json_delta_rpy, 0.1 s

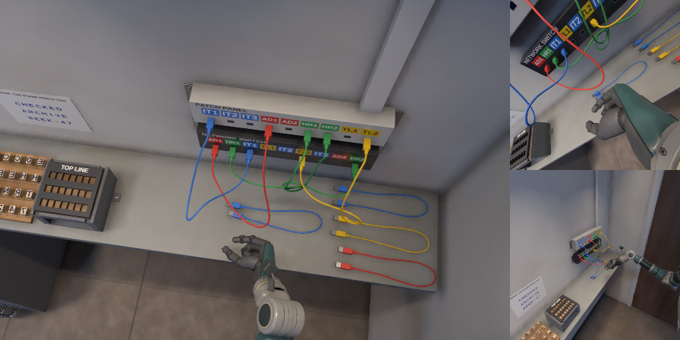R 552 -316 1001, 30 86 -41, 79 -47 -40, 10, tips 15 29 124, 15 64 125, 6 44 74, -10 40 66, -21 39 59. Base. Camera 303 -402 2076, 38 6 -93, 15 -99 0

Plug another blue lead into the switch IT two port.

{"arm": {"position": {"x": 3.9, "y": -2.5, "z": -13.4}, "rotation": {"roll": -2.7, "pitch": -1.5, "yaw": 2.7}}}
